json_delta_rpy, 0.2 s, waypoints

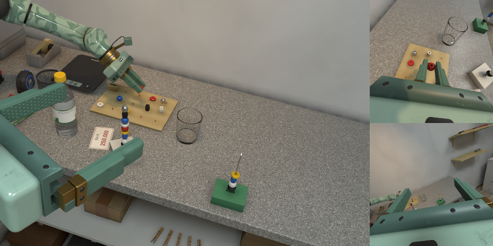R 373 -215 1447, 80 60 -7, 60 -80 -3, 110. L 538 474 999, 68 -36 -64, -47 -88 0, 19. Base. Camera 375 -514 1699, 25 73 -64, 97 -23 11

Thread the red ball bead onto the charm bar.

{"right": {"position": {"x": -0.4, "y": -0.6, "z": 0.4}, "rotation": {"roll": 0.1, "pitch": -0.1, "yaw": 0.0}}, "left": {"position": {"x": 30.2, "y": -88.0, "z": 32.0}, "rotation": {"roll": -0.2, "pitch": 0.4, "yaw": 3.5}, "grip": 0.09}, "base": {"forward": 0.0, "left": 0.2, "turn_left": 0.0}}
